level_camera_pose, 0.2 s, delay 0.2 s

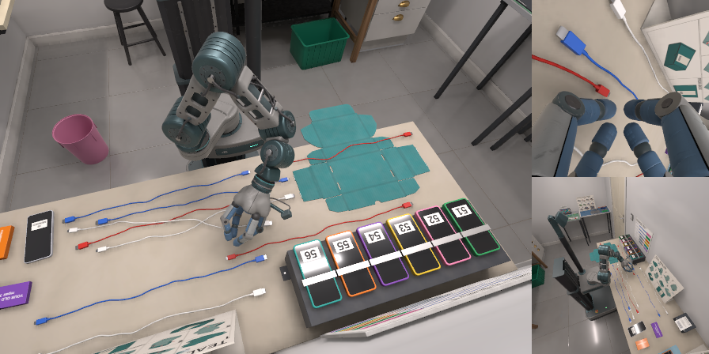R -67 773 254, -43 64 -63, -84 -54 2, 20, tips 0 -20 157, 19 0 157, 0 19 157, -19 0 157. Base. Camera 1668, 2 86 50, 100 -2 0
R483693314457564437416446502020t500500500i500500500m500500500r500500500 B500500500

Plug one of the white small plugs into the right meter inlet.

R485697311457564437416446502020
